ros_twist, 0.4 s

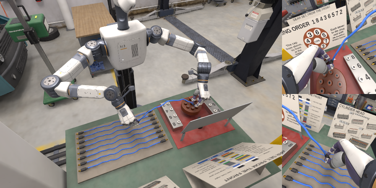R 558 -146 165, 4 38 -92, 100 -9 0, 2, tips 16 36 124, 16 60 125, 6 45 63, -10 43 56, -22 42 51. L 592 230 165, -3 -38 -93, -100 9 0, 3, tips 17 -35 124, 16 -60 125, 6 -46 62, -10 -43 56, -22 -42 51. Base. Camera 1010 -290 902, -63 26 -73, 41 91 -4

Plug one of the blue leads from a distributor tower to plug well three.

right_twist: {linear: {x: -0.003, y: 0.227, z: 0.020}, angular: {x: 0.63, y: -0.05, z: -0.06}}
right_gripper: {position: 0.000}
right_thumb: {thumb_x: 0.000, thumb_y: 0.000, thumb_z: 0.000}
right_index: {index_x: 0.000, index_y: 0.000, index_z: 0.000}
right_middle: {middle_x: 0.000, middle_y: 0.000, middle_z: 0.000}
right_ring: {ring_x: 0.000, ring_y: 0.000, ring_z: 0.000}
right_little: {little_x: 0.000, little_y: 0.000, little_z: 0.000}
left_twist: {linear: {x: -0.039, y: 0.083, z: 0.025}, angular: {x: -0.63, y: 0.05, z: 0.05}}
left_gripper: {position: 0.000}
left_thumb: {thumb_x: -0.003, thumb_y: -0.001, thumb_z: 0.000}
left_index: {index_x: 0.000, index_y: 0.000, index_z: 0.000}
left_middle: {middle_x: 0.000, middle_y: 0.000, middle_z: 0.000}
left_ring: {ring_x: 0.000, ring_y: 0.000, ring_z: 0.000}
left_little: {little_x: 0.000, little_y: 0.000, little_z: 0.000}
cmd_vel: {linear: {x: 0.000, y: 0.000}, angular: {z: 0.000}}
